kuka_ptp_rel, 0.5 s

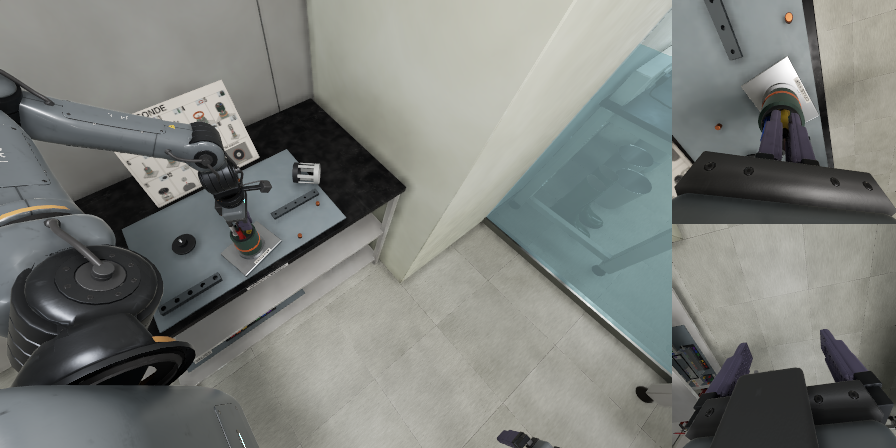R joints 4 1 7 96 1 -100 -8, 455 -300 837, 0 0 -100, 0 -100 0, 94. L joints 47 107 -83 121 -54 -6 -103, 222 533 945, 1 0 -100, -43 -90 0, 12. Torso joints 506. Base. Head 55 59. Camera 199 55 1623, 29 42 -86, 82 -58 0

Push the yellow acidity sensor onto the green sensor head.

R: PTP_REL {A1 -0.05, A2 0.07, A3 0.16, A4 0.24, A5 -0.04, A6 -0.21, A7 -0.12}
L: PTP_REL {A1 -1.26, A2 -1.80, A3 -1.78, A4 -1.51, A5 2.73, A6 -1.20, A7 -0.58}
L: GRIP(0.0)
SET_torso({t1 -1.1})
